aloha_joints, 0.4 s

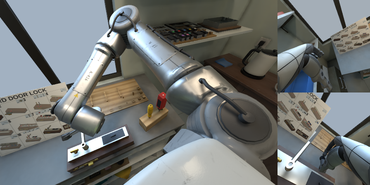R joints 99 33 -101 126 -124 87 -45, 452 -52 159, 0 0 -100, 97 -26 0, 5, tips 17 36 122, 18 65 124, 7 49 68, -11 46 60. L joints -16 85 58 129 94 -95 32, 405 514 466, 0 0 -100, -100 0 0, 104, tips 9 10 133, 25 -112 135, 7 -113 135, -11 -113 131. Torso joints 726. Base. Head -39 46. Camera 117 -48 666, 54 -44 -72, -63 -78 0
[-0.281, 1.490, 1.020, 2.257, 1.646, -1.650, 0.566, 1.00, 0.009, 0.010, 0.133, 0.025, -0.112, 0.135, 0.007, -0.113, 0.135, -0.011, -0.113, 0.131, 1.722, 0.577, -1.762, 2.203, -2.162, 1.514, -0.793, 0.05, 0.017, 0.036, 0.122, 0.018, 0.065, 0.124, 0.007, 0.049, 0.068, -0.011, 0.046, 0.060, 0.726, 0.000, 0.000, 0.000, -0.678, 0.800]

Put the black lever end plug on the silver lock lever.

[-0.280, 1.490, 1.020, 2.258, 1.647, -1.650, 0.568, 1.00, 0.009, 0.010, 0.133, 0.025, -0.112, 0.135, 0.007, -0.113, 0.135, -0.011, -0.113, 0.131, 1.738, 0.418, -1.693, 2.129, -2.088, 1.585, -0.744, 0.00, 0.016, 0.042, 0.120, 0.019, 0.059, 0.121, 0.007, 0.048, 0.068, -0.011, 0.046, 0.060, 0.726, 0.000, 0.000, 0.000, -0.678, 0.800]
